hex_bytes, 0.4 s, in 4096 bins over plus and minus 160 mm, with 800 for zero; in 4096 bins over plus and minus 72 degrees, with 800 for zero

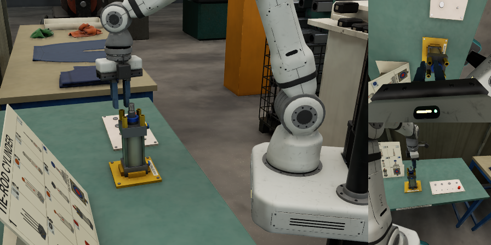R -164 369 1009, 0 100 -1, 89 1 46, 19. Base. Camera 573, 0 39 92, 100 -1 0

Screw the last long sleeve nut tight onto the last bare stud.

8027FF8B17F580340CD38800800800
